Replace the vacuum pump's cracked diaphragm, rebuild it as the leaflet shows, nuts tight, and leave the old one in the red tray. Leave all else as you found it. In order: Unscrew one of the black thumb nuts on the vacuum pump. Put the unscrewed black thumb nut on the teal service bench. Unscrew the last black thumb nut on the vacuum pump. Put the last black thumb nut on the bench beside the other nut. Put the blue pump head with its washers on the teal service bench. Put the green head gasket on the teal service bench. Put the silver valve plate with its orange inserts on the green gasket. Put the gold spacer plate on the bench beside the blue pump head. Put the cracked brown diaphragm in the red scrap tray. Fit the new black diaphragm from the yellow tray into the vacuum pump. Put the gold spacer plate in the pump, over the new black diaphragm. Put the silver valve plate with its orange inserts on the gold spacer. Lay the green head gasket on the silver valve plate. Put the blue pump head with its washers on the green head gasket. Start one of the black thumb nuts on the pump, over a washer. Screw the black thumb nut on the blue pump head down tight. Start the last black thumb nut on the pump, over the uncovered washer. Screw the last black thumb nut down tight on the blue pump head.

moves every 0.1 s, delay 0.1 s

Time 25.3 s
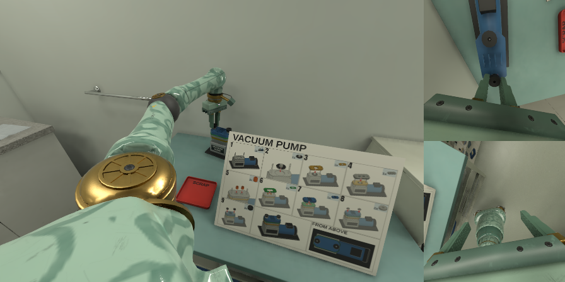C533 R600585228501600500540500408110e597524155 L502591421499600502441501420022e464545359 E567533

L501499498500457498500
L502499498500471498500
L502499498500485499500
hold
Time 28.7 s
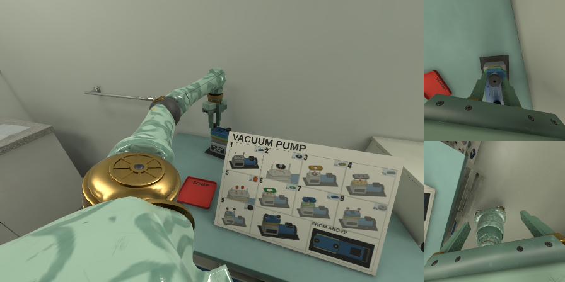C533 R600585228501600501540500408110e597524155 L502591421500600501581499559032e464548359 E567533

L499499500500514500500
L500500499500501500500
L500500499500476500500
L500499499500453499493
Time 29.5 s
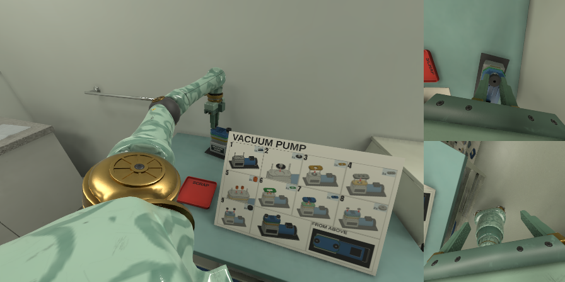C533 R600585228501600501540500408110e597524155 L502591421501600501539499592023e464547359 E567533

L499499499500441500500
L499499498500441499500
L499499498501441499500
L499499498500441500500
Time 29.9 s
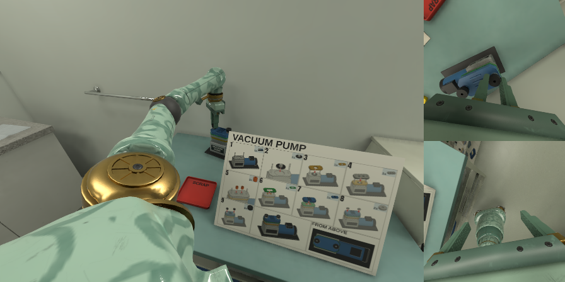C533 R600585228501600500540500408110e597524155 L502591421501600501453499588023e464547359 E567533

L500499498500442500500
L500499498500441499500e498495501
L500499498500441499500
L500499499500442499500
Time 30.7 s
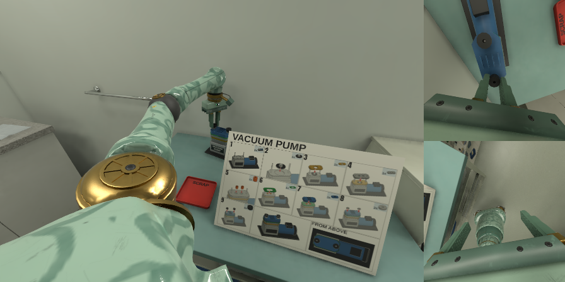C533 R600585228501600501540500408110e597524155 L502591421500600501424501435022e464545359 E567533

L500499498500456499500
L500499499500472499500
L500499498500486499500
hold
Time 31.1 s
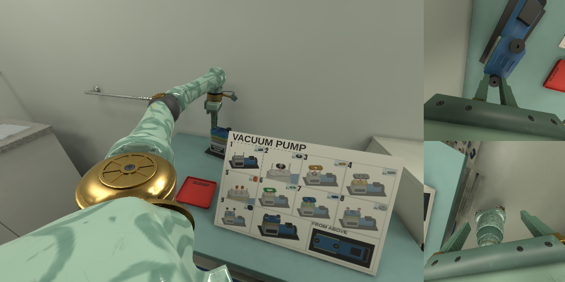C533 R600585228501600501540500408110e597524155 L502591421500600501480501402022e464545359 E567533

hold
hold
L500499499500500500500
hold
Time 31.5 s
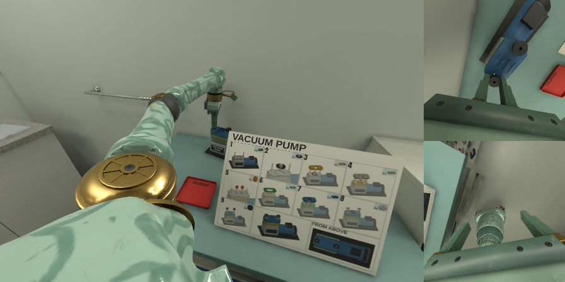C533 R600585228501600501540500408110e597524155 L502591421500600501485501401022e464545359 E567533

hold
hold
L500499499500500500500
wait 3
L500499499500525500514
L500499498500550500510
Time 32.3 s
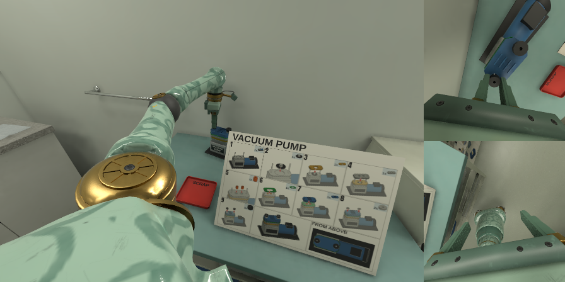C533 R600585228501600501540500408110e597524155 L502591421500600501480501402025e464545359 E567533

L500499499500558500500
L499499500499558500500
L499500500499558501500
L500500500500558501500
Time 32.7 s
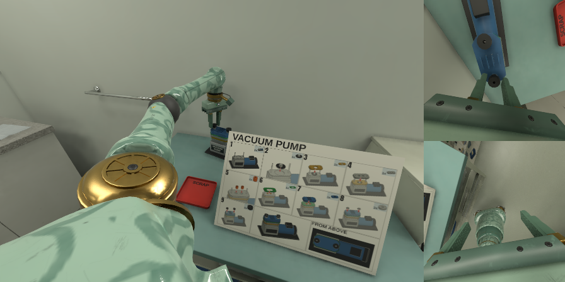C533 R600585228501600501540500408110e597524155 L502590421500600501412501452032e464546359 E567533

L500500499500558500500
L499499499500558500500
L499499500500557500500
L500499500500559501500
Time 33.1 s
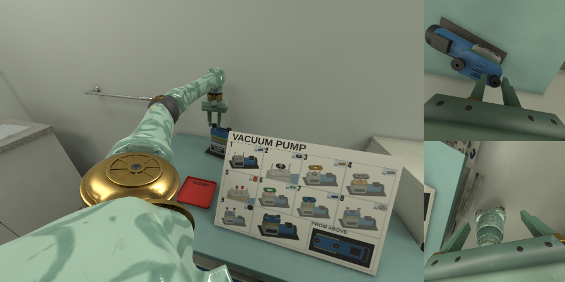C533 R600585228501600501540500408110e597524155 L502591421501600502407500537032e464547359 E567533

L500500500500558501500
L500500500500558501500
L500499500500558501500
L499499499500557501500e500499501
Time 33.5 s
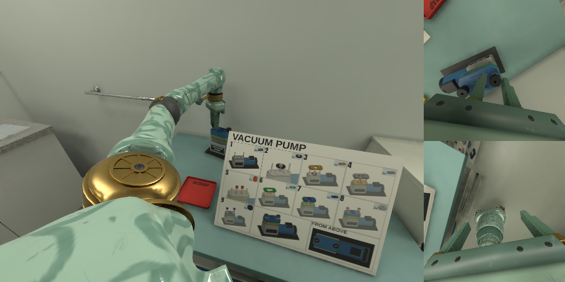C533 R600585228501600501540500408110e597524155 L502591421500600502471499596032e464547359 E567533

L499500499499557501500
L499499500499555500500
L500500500500540500500
L500500500501523500487
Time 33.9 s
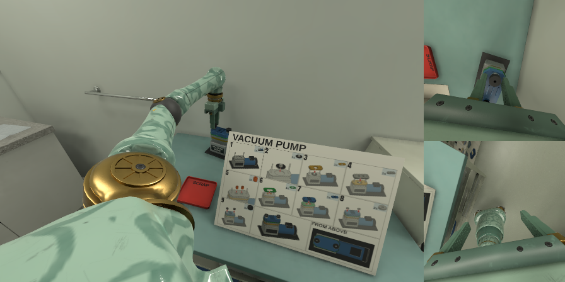C533 R600585228501600501540500408110e597524155 L502591421500600501550499586032e465548359 E567533

L499499500500511500500
L499499500500500500500
L499499500500477500500
L499499500500454500493
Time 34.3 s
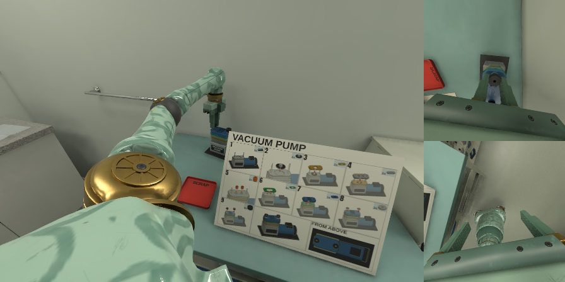C533 R600585228501600501540500408110e597524155 L502591421500600501550499586024e465548359 E567533

L499499499501444500504
L499499499501441500500
L499499499501442499500
L499499498500442499500
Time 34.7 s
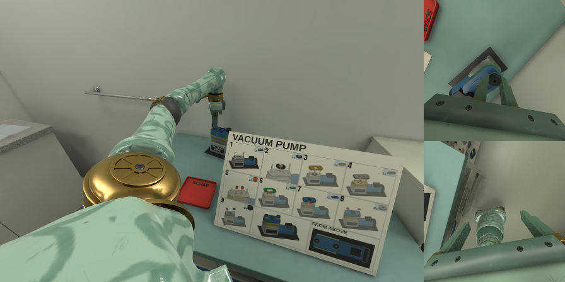C533 R600585228501600500540500408110e597524155 L502591421500600501477499597024e465548359 E567533

L499499498500442500500
L499499498500441500500
L499499497500442499500
L499499497500442499500e497494501
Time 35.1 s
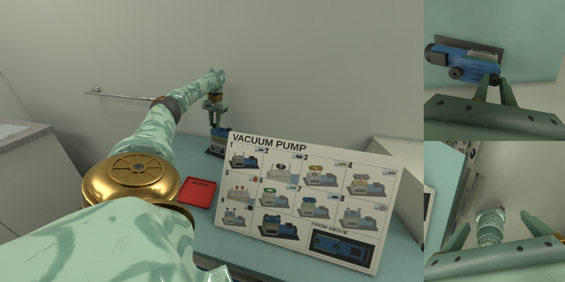C533 R600585228501600500540500408110e597524155 L502591421500600502410499544024e465547359 E567533

L500499497500442499500
L500499497500442499500
L501499497499442499500
L501499497499445499500
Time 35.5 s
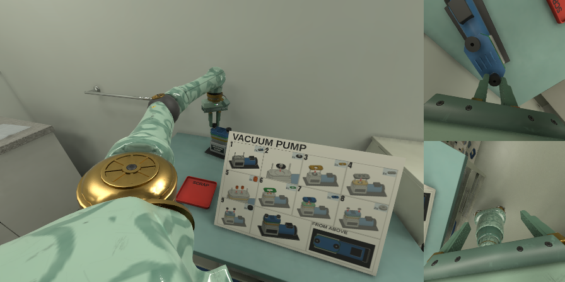C533 R600584228501600500540500408110e597524155 L501591421500600502414501448023e464545359 E567533

L501499497500460499500
L501498497500477499500
L502497497500490499500
L502496497
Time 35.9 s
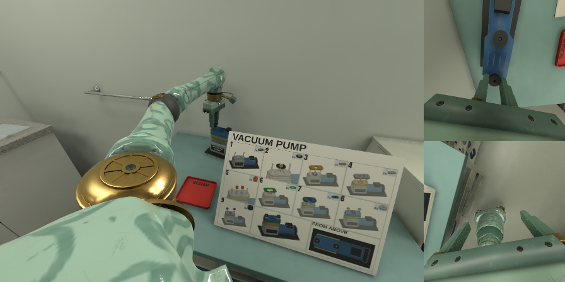C533 R600585228501600500540500408110e597524155 L501591421500600501442501419023e464545359 E567533

hold
hold
L501487497500503499500
L497479496500505499500
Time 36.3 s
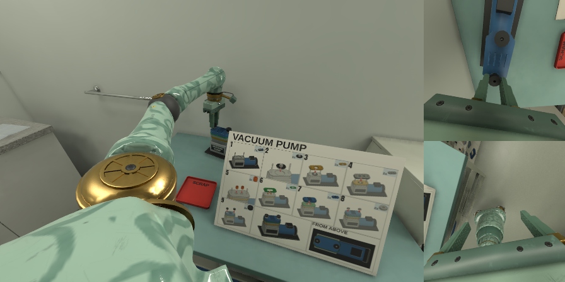C533 R600584228501600500540500408110e597524155 L501590421499600501443501418024e464545358 E567533

L487478493500510499500
L474486490500518500500
L461498489500528500500
L454505488499537500500
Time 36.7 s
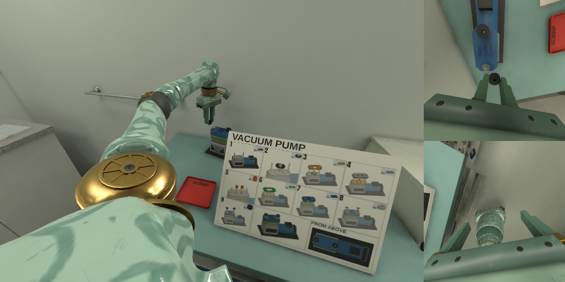C533 R600585228501600501540500408110e597524155 L491584418500600502423502437023e452543356 E567533

L454511486499544501500
L459517487499548501500
L465526489499548501500e470501485
L469533491499547500500e475504486
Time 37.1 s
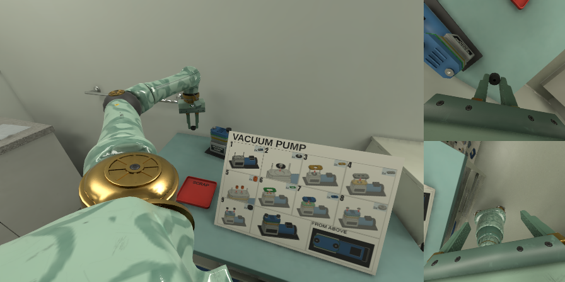C533 R600585228501600501540500408110e597524155 L475590413500600502400500492023e439541351 E567533

L470537491499547500500
L469539491499546501500
L470540491500541500500
L473539492500535500500e487509491
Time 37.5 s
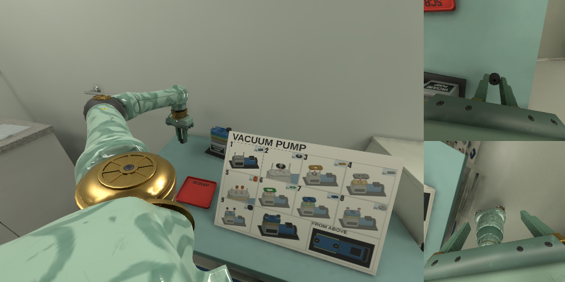C533 R600585228501600501540500408110e597524155 L462608409500600501418500558023e429542345 E567533

L481533494500525500500e492510494
L491526497500515500500
L497519499
L499512500501502500500
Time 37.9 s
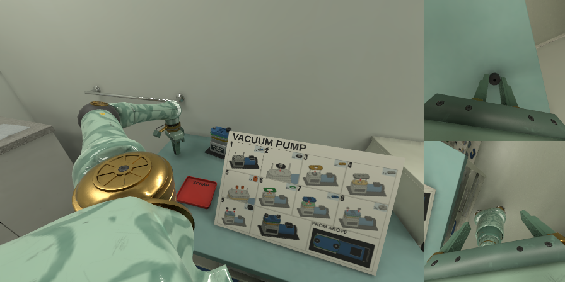C533 R600584228501600501540500408110e597524155 L455622407500600501441500581023e426546343 E567533

L499506500
hold
hold
hold
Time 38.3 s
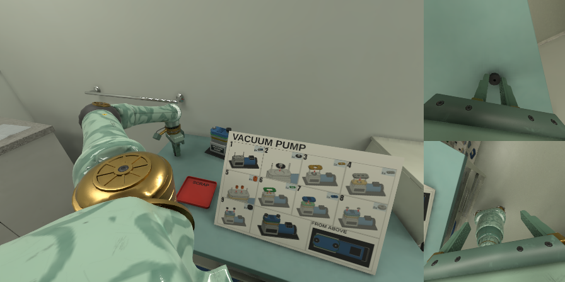C533 R600585228501600501540500408110e597524155 L455623407501600502442499581023e426546343 E567533

hold
L500502500
L500501500
hold
L500500500500500500514
L500500500500500500512
hold
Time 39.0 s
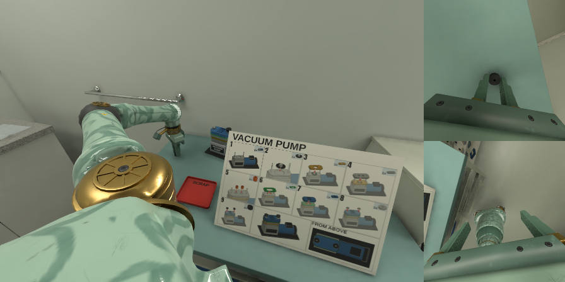C533 R600585228501600501540500408110e597524155 L455623407501600502442499581029e426546343 E567533

hold
L500498499
L500490499500501500500
L501480500500504500500
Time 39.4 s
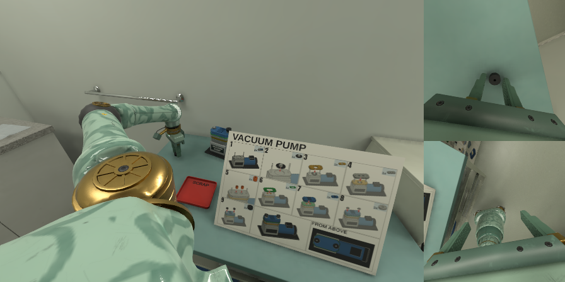C533 R600584228501600501540500408110e597524155 L455623407501600502442499581035e426546343 E567533

L508472500500513500500
L517469501499525501500
L526467501499537501500e509501507
L530467501500545501500e510503507
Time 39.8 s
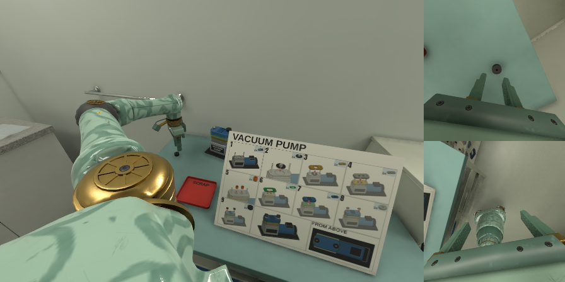C533 R600584228501600501540500408110e597524155 L459612407500600501460499592035e426544343 E567533

L530468502500549500500e512502508
L529470502499551500500e517500512
L528472502500552501500e517499511
L527474501500552501500e517499510
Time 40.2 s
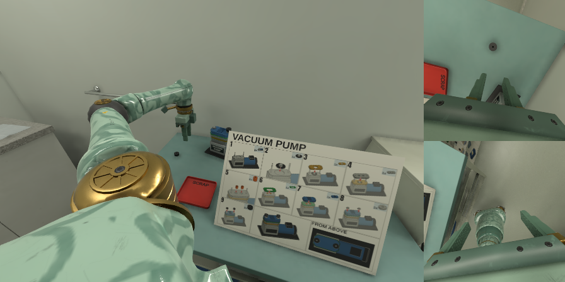C533 R600585228501600501540500408110e597524155 L472598408501600501530499595035e431545347 E567533

L527477501500552501500e519499511
L528479501500551500500
L529483501499551500500
L531486501499552501500
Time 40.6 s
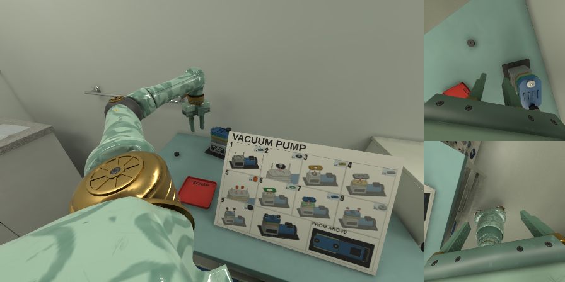C533 R600585228501600501540500408110e597524155 L484588408500600502589499546035e439545351 E567533

L534489502500552501500
L537492502500551500500
L540496502500549500500
L543499502500546500500
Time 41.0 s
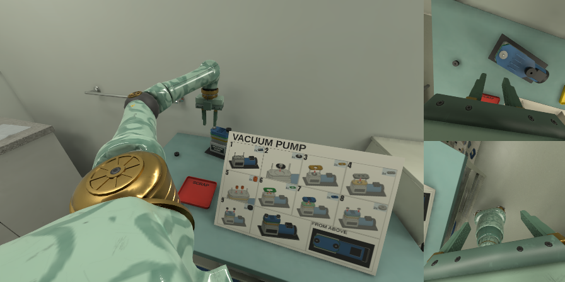C533 R600585228501600501540500408110e597524155 L499583409500600501595500469035e451543356 E567533

L541500501500538500500
L534501501500528500500
L521504501501518500500
L509508500501509499500e504498501
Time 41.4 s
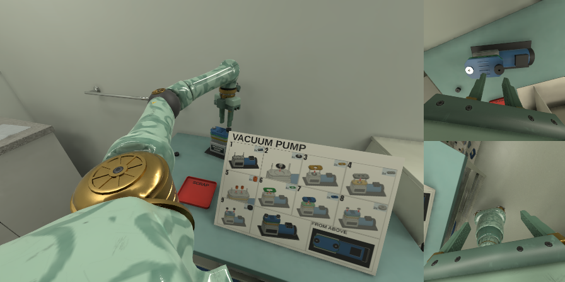C533 R600585228501600501540500408110e597524155 L516583410500600501563501422035e466542359 E567533

L503506500
L500501500
L500499500500500500500
L499499500
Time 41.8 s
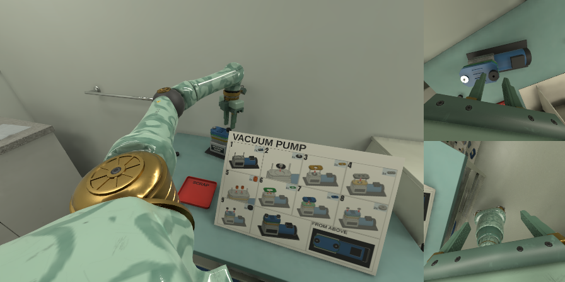C533 R600585228501600501540500408110e597524155 L519585411501600501556501417035e468541359 E567533

hold
hold
hold
L500503500500493500500
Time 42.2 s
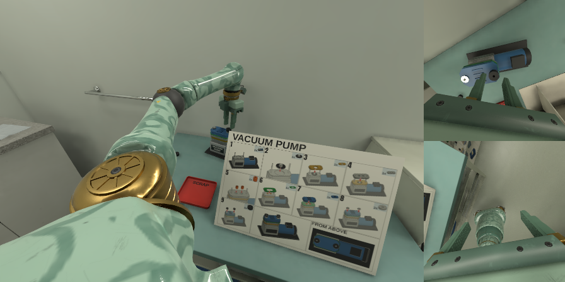C533 R600585228501600501540500408110e597524155 L519585411500600501556501417035e468541359 E567533

L499506500500487500500
L499507500500488500500
L499508500500490499500
L499510500
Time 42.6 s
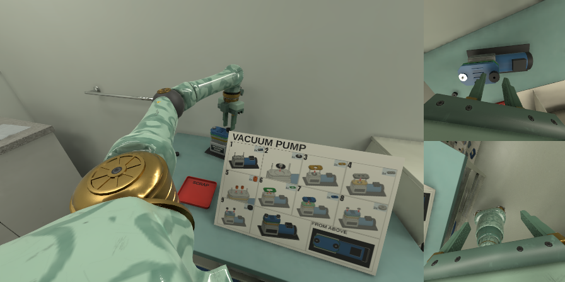C533 R600585228501600501540500408110e597524155 L518587411500600501567501426035e468542359 E567533

L499510500
L499507500
L500502500
hold
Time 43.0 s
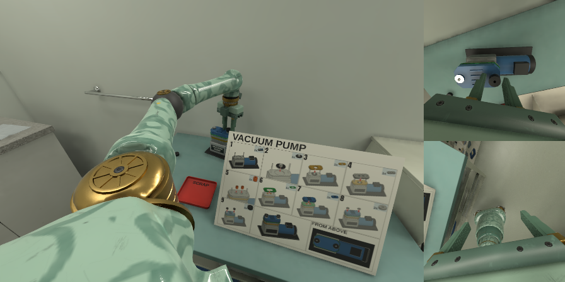C533 R600585228501600501540500408110e597524155 L518592411501600501570500429035e467543359 E567533

L500499499500500500479
hold
hold
hold
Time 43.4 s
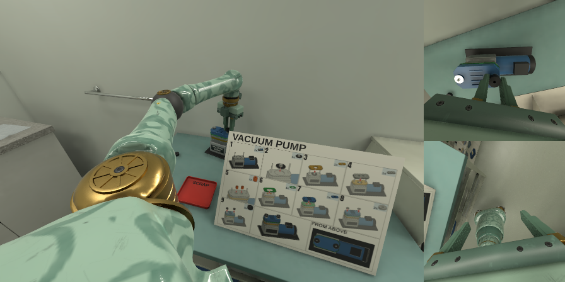C533 R600585228501600501540500408110e597524155 L518592411501600501570500429022e467543359 E567533

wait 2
L500499500500476500500
L500499500500453500500
L500499500500445500500
L499499500500444500500
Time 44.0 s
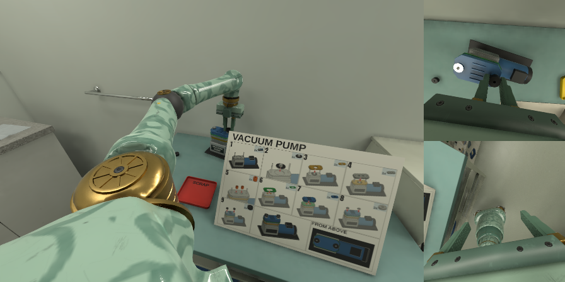C533 R600585228501600501540500408110e597524155 L518592411501600501594500467022e467543359 E567533

L499499500500445500500
L499499500500444500500
L499499500500444499500
L499499500501444499500e497496500
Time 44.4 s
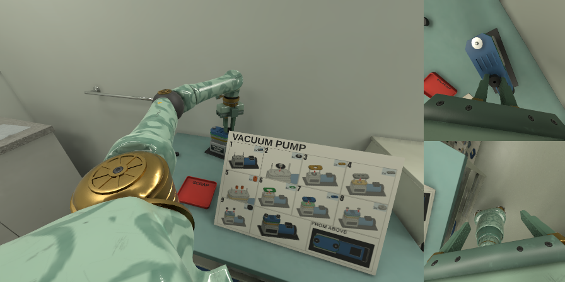C533 R600585228501600501540500408110e597524155 L518592411501600501587499548022e467543359 E567533

L499499500501445500500
L499499500500444500500
L498499499500444500490
L498499499500445500500
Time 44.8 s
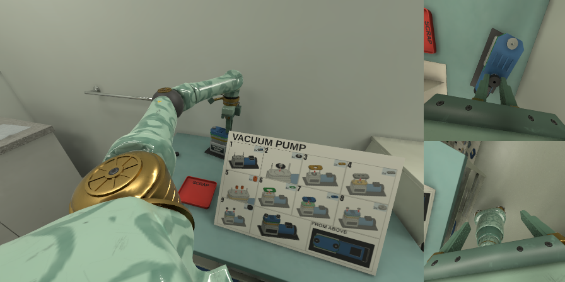C533 R600585228501600501540500408110e597524155 L518591411501600501522499598022e467541359 E567533

L499499499500444500500
L499499499500444499500
L499499499500445499500e498495500
L499499499500444500500
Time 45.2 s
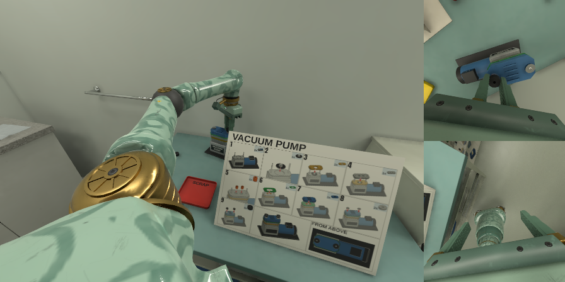C533 R600585228501600501540500408110e597524155 L518591411501600501442499581022e467541359 E567533

L499499499500445500500
L499499499500445500500
L499499499500444499500
L499499499500445499500
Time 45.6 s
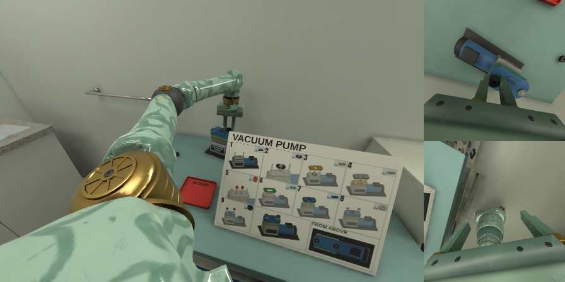C533 R600585228501600501540500408110e597524155 L518592411500600501401500510022e467540359 E567533

L499499499500445499500
L499499499500444499500
L499499499501445499500
L499499499501448499500
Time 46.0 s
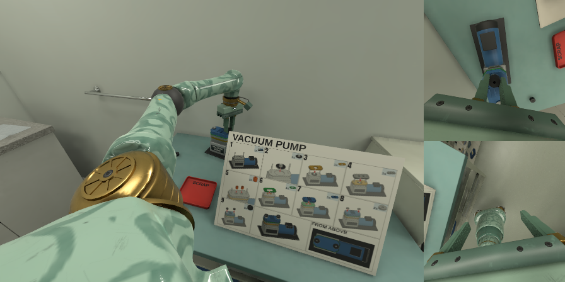C533 R600585228501600501540500408110e597524155 L518592411500600501426501433022e467540359 E567533

L499499499500461500500e498495500
L499499499500477500500
L499499499500489500500
L499499499500501500514
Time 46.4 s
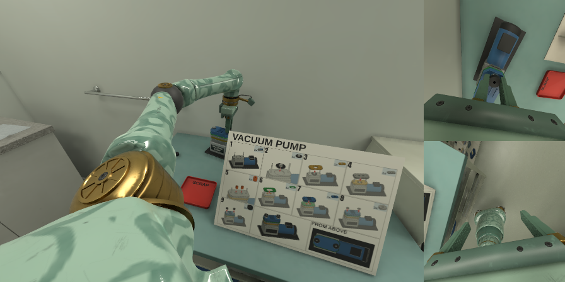C533 R600585228501600501540500408110e597524155 L518591411501600501467501406022e467538359 E567533

L499499499500524500510
L500499499500545500500
L500499499500554500500
L500499500500556500500
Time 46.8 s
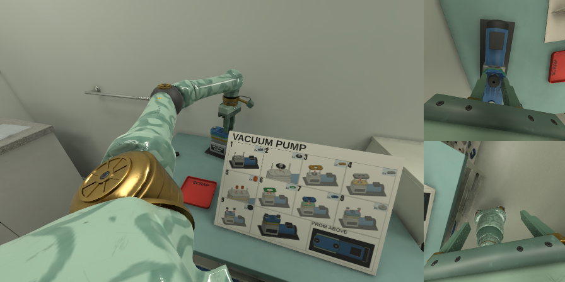C533 R600585228501600501540500408110e597524155 L518591411501600501423501436032e467539359 E567533

L499500500500556501500
L499500500500556501500
L500499499500556500500
L500499499500556500500e500499501
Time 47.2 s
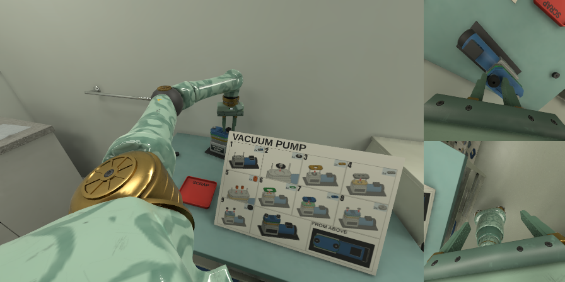C533 R600585228501600501540500408110e597524155 L518591411501600501400501505032e467540359 E567533

L500500500500556501500
L500499500500556501500
L499500500500556500500
L499500500500556500500
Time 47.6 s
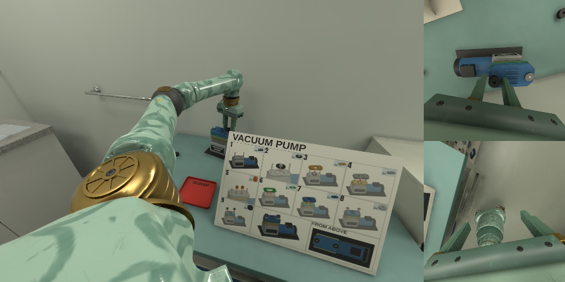C533 R600585228501600501540500408110e597524155 L518591411501600501438499579032e467541359 E567533

L500499499500556501500
L500499499500556501500
L500500500500556500500e499499500
L499500500500556500500
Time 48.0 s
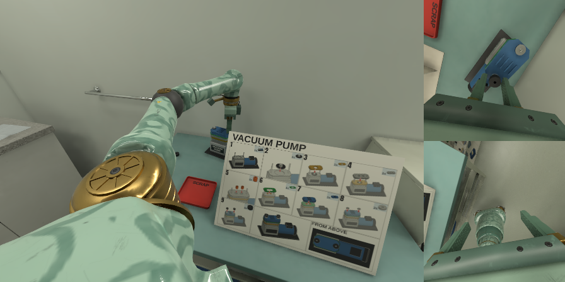C533 R600585228501600501540500408110e597524155 L518591411501600501529499596032e467541359 E567533

L499499500500556501500
L500499500500556501500
L500499500500555500500
L500500499500555500500
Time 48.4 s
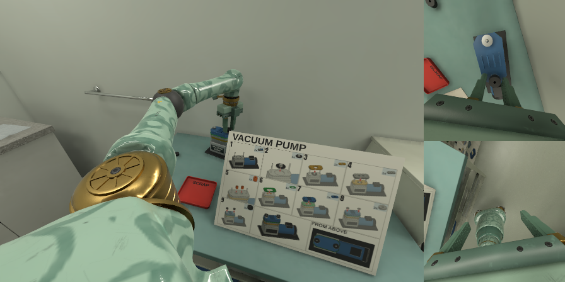C533 R600585228501600501540500408110e597524155 L518591411501600501586499551032e467542359 E567533

L499500499500556500500
L499499500500556500500
L500499500500556500500e500499500
L500500500500553500500
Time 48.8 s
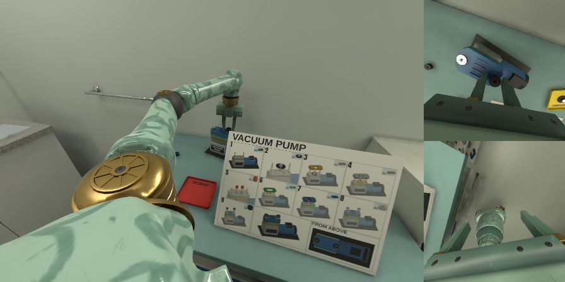C533 R600585228501600501540500408110e597524155 L518591411501600501595500469032e467543359 E567533

L500499500500540500500
L499499500500523500487
L500500499500511500500
L499500500501500500500
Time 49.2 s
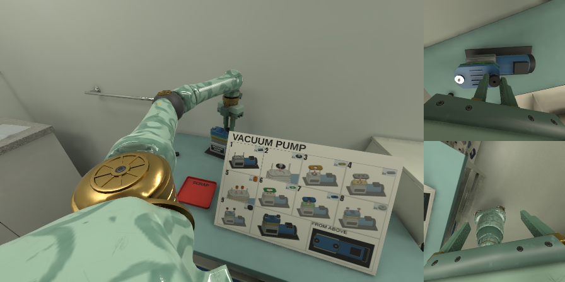C533 R600585228501600501540500408110e597524155 L518591411501600501568500426024e467543359 E567533

L499500499501478500500
L499499499500455500493
L499499499500445500500
L499499500500443500504
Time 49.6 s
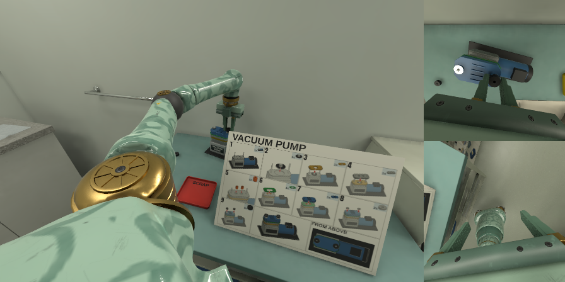C533 R600585228501600501540500408110e597524155 L518591411501600501592500461023e467543359 E567533

L499499500500443499500
L499499500500443499500e500495501
L499499500500444499500
L499499500500445500500
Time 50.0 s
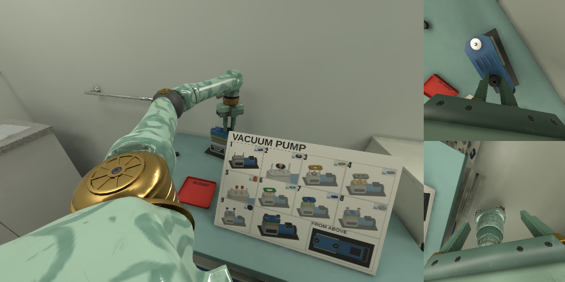C533 R600585228501600501540500408110e597524155 L518591411501600501590499544024e467542359 E567533

L499499499500444500500
L499499499500443499500
L499499499500443499500
L498499499500444500500
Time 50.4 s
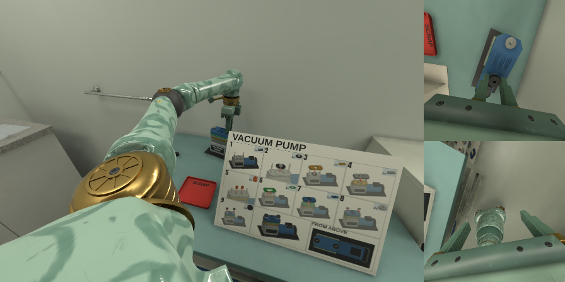C533 R600585228501600501540500408110e597524155 L519591411501600501525499597024e467542359 E567533

L498499499500445500500
L498499499500444500500e498494500
L498499499500443500500
L499499499500444500500
